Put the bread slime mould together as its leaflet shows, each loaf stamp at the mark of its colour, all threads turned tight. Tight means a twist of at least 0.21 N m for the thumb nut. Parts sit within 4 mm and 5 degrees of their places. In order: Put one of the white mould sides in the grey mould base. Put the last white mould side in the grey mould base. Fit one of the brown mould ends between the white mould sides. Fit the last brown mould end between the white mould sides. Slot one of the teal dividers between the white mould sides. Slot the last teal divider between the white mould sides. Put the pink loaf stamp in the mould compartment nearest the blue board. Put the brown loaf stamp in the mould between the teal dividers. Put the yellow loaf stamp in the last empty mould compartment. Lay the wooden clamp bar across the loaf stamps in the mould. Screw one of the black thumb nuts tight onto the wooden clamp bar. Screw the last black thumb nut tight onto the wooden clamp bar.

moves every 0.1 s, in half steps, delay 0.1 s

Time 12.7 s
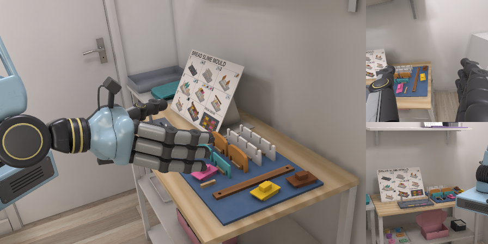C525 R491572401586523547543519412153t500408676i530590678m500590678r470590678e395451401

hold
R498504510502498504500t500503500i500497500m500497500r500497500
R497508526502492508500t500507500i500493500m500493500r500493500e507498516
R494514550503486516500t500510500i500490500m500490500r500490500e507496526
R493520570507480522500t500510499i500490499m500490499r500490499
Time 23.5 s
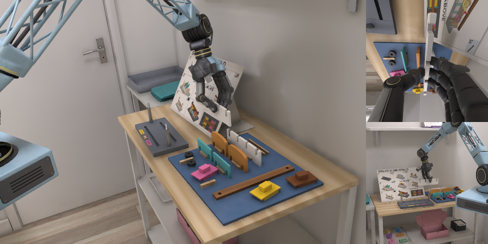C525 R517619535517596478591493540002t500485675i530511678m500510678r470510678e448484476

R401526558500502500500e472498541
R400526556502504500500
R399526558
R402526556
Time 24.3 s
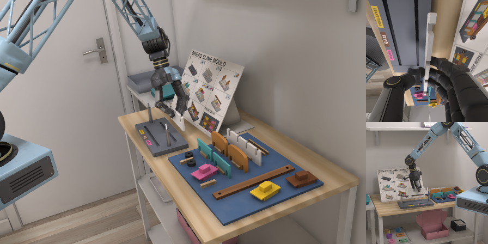C525 R477631558516596477593493537002t500485675i530511678m500510678r470510678e436485494

R471532517
R486520507
hold
hold
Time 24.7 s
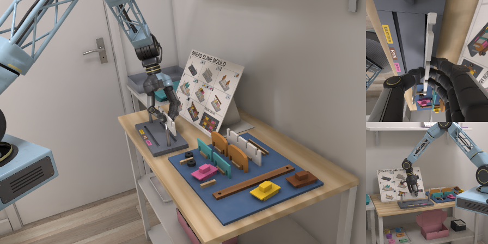C525 R470637562516596477593493537002t500485675i530511678m500510678r470510678e435489499

hold
R500514498498500500500
R500526496496498500500
R500524496
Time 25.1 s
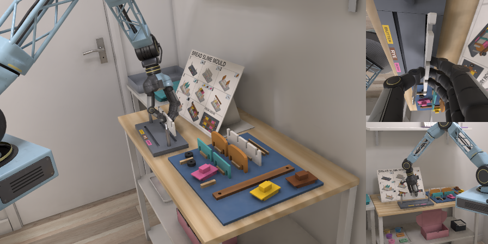C525 R470637562516596477593493537002t500485675i530511678m500510678r470510678e435489499

R500512500
hold
hold
R500500500
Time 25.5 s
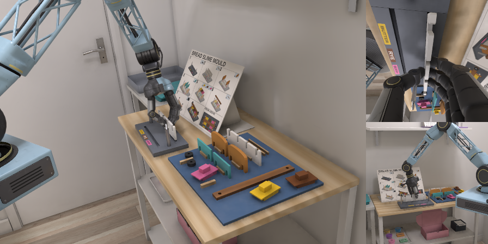C525 R470641561516596476592494538002t500485675i530511678m500510678r470510678e435491501

hold
hold
R498500500500500498500
R498502500
R498504502
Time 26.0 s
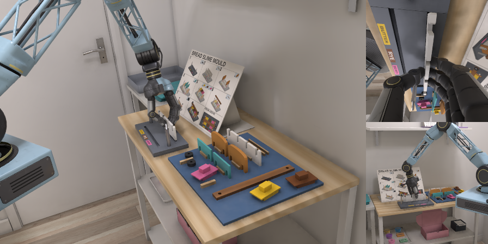C525 R470641561517596476592493538002t500485675i530511678m500510678r470510678e435491501

R500508500
R500508500
R500506500
R500508500502500502500
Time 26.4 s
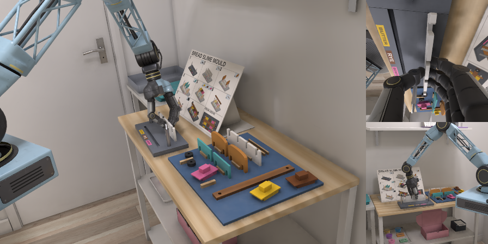C525 R470643561517596476592493538002t500485675i530511678m500510678r470510678e435492502

R500512498504500502500
hold
hold
R500502500t500523489i500485493
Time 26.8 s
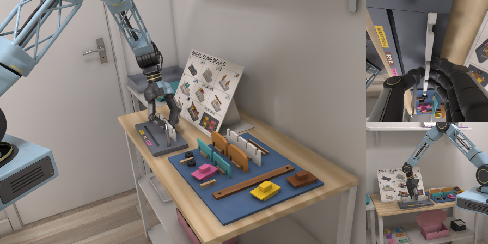C525 R470644561516596477592493538002t500485675i530511678m500511678r470510678e436492502

hold
Rt500518492i500489495m500490496r500490496
R500500500t500506498i500496499m500496499r500497499
Rt500499500i500501500m500501500r500501500
hold
R500500500t500499500i500501500
Rm500501500r500501500
Rt500497500i500503500m500503500r500503500
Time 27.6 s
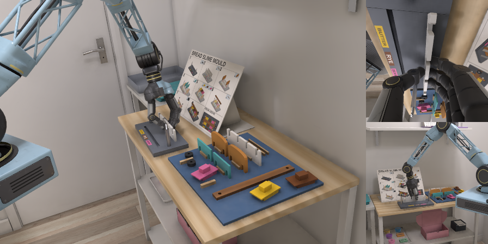C525 R470644561516596477592493538006t500483675i530513678m500512678r470512678e436492502

Rt500493500i500509500m500509500r500509500
Rt500492500i500508499m500507500r500508500
Rt500495500r500505500
R500496498t500499500i500502500
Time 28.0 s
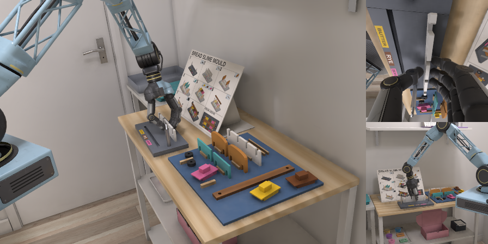C525 R470644561516596477592493538018t500478675i530519678m500519678r470519678e436492502

R500480498
R500458500
R502430500e489464468
R506410494e488456457
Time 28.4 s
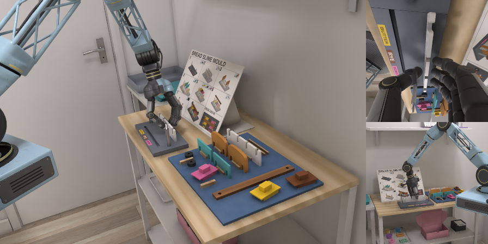C525 R470640561516596478592493538020t500477675i530521678m500520678r470520678e435490500

R523404481e488452449
R543414466e494458448
R566446451498500500500e508474450
R583476439498498500500e520490459
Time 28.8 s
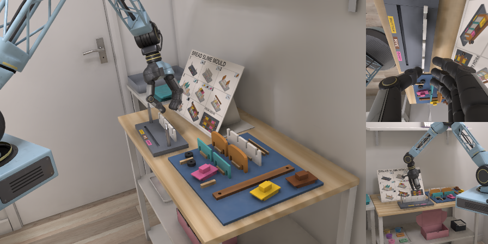C525 R474622558517596478592493538020t500477675i530521678m500520678r470520678e432480490

R589502434498498498500e530502465
R589512434498498498500e533506467
R589516434498498498500e535510471
R589516434e535512471
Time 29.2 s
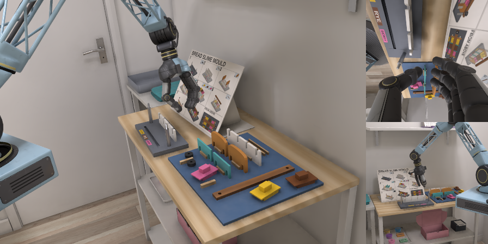C525 R491620545517596477592493539020t500477675i530521678m500520678r470520678e438480482

R589514432498498498500e535512469
R589514432e535514469
R589514434498498498500e535516471
R589516434498498498500e535520471
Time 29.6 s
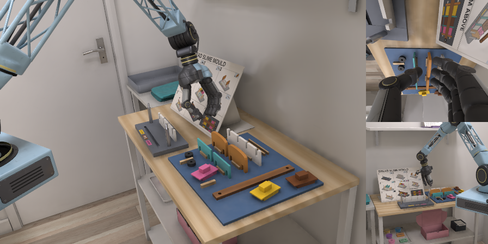C525 R510623531518595476591493540020t500477675i530521678m500520678r470520678e445482476

R589516434e535520469
R587518434500498498500e537522470
R579520439498498498500e535524473
R568526449498498498500
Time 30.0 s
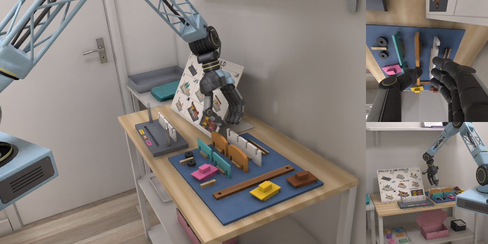C525 R528627518519595476591492541020t500477675i530521678m500520678r470520678e453487470

R547530466
R529530479
R510518492
R502506498
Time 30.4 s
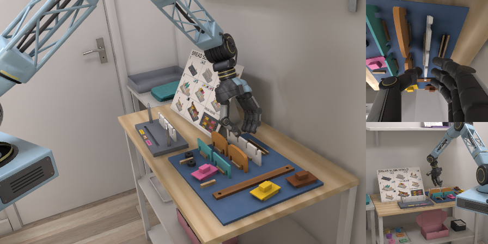C525 R538633510519595475590493542020t500477675i530521678m500520678r470520678e459492467

hold
hold
R500518500
R500536498
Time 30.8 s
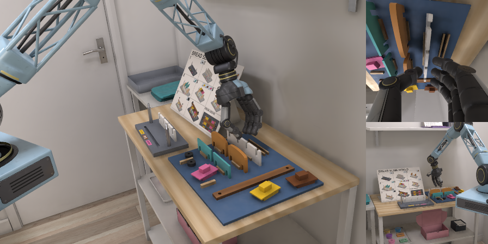C525 R539633509520595475590492542020t500477675i530521678m500520678r470520678e459493468

R500550498
R500548498
R500536500
R500522500
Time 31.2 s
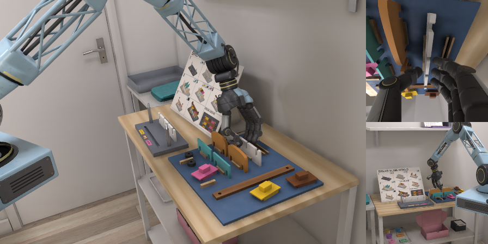C525 R539642509520595475590492542020t500477675i530521678m500520678r470520678e462497470

R500508500
hold
R500500500
R500500500
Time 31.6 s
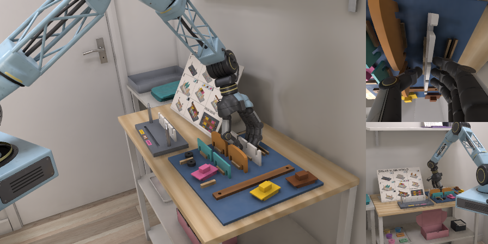C525 R539645509520595475590492542020t500477675i530521678m500520678r470520678e463499471

Ri500498500m500498500r500498500
Rt500504501i500495500m500495500r500495500
Ri500495500m500495500
Rt500504500i500495500m500495500r500495500
Rt500505500i500495500m500495500r500495500
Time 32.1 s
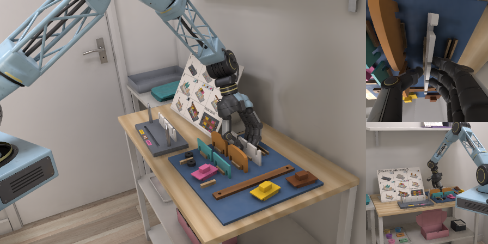C525 R539645509520595475590492542012t500480676i530516678m500515678r470515678e463499471

Rt500506500i500495500m500495500r500495500
Ri500495500m500494500r500495500
Rt500501500i500495500m500498500r500495500
Rt500505498i500497499m500497499r500497499
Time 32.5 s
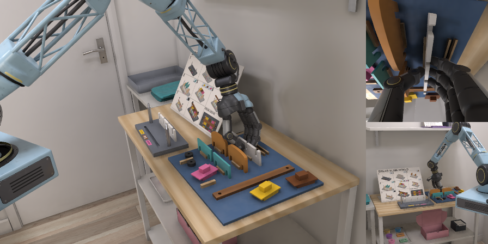C525 R539645509520595475590492542005t500483677i530512679m500512679r470511679e463498471

Rt500516493i500493496m500492496r500493496
Rt500525487i500488494m500488494r500489494
Rt500527486i500487494m500486494r500488494
Rm500486494r500487495
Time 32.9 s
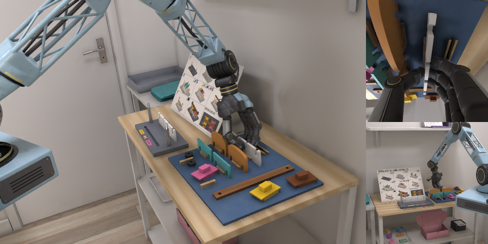C525 R539645509520595475590492542002t500485675i530511678m500511678r470510678e463499471

Rt500525487i500487494
Rr500487494
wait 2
R498478500e497488488
R496454502
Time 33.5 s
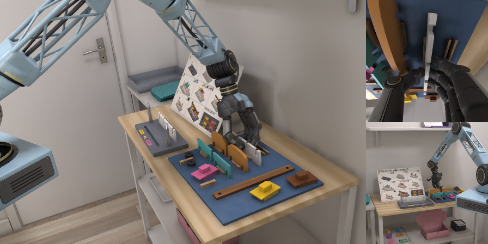C525 R539645509520595475590492542002t500485675i530511678m500511678r470510678e463499471

R486424505
R471412515
R449412530
R426428539500502500500e446446502
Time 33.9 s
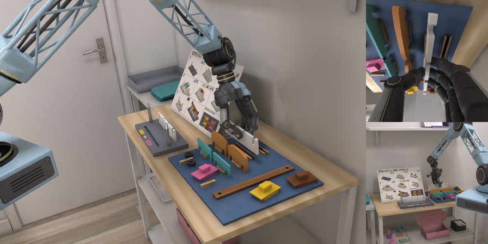C525 R536632510520595475590492542002t500485675i530511678m500511678r470510678e457490468

R410450548e447454512
R402466552e451462520
R399474558e451468524
R398478556500502502500e453472524
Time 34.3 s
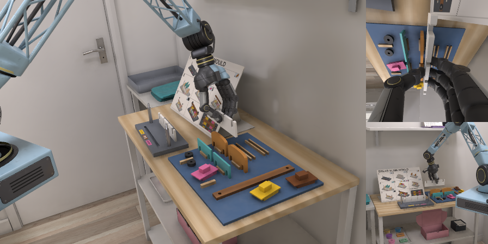C525 R519621519521595475590491542002t500485675i530511678m500511678r470510678e446480470

R398478554500504502500e453476524
R400476554e455476524
R400478556498502500500e457480524
R400478556500502500500
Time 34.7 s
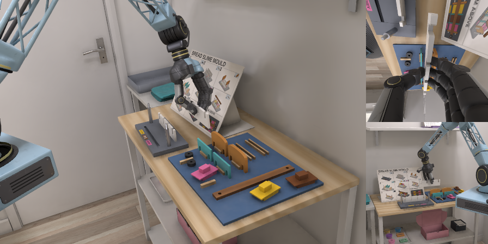C525 R499616531520595475591491540002t500485675i530511678m500511678r470510678e436475475

R398478556
R398476554500502502500
R398478556
R402484554500502500500e467494525
